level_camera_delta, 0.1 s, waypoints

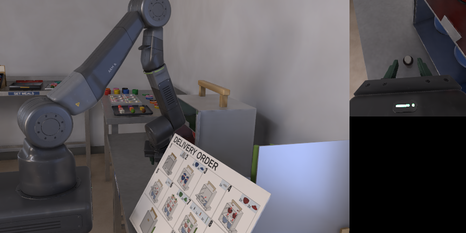R -42 466 1134, 2 77 64, 100 0 -4, 52. Base. Camera 1306, 1 24 97, 100 -3 0

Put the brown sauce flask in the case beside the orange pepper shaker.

R502517512500501500500 B500499500
